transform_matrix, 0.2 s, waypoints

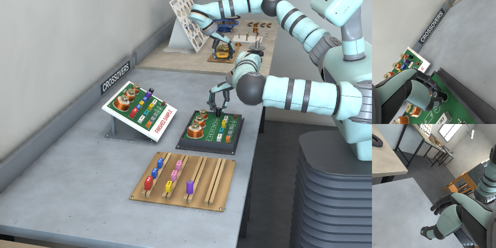R 471 -470 994, 0 0 -100, -100 0 0, 39, tips 12 13 105, 18 65 105, 3 65 105. L 490 -131 900, 2 7 -100, -96 28 0, 11, tips 12 -26 104, 20 -49 105, 5 -49 106. Base. Camera 540 1414 1538, 4 -91 -41, -100 -5 1
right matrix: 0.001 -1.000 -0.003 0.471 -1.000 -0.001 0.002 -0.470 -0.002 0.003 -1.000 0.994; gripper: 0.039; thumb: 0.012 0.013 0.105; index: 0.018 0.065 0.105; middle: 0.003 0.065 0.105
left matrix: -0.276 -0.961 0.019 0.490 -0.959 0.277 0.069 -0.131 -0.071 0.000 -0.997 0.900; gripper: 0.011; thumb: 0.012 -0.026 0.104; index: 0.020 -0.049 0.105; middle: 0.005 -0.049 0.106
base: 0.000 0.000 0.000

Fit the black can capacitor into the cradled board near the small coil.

right matrix: 0.001 -1.000 -0.004 0.471 -1.000 -0.001 0.002 -0.470 -0.002 0.004 -1.000 0.994
left matrix: -0.276 -0.961 0.019 0.490 -0.959 0.276 0.069 -0.130 -0.071 0.001 -0.997 0.899; gripper: 0.000; thumb: 0.012 -0.032 0.103; index: 0.020 -0.047 0.105; middle: 0.005 -0.046 0.105
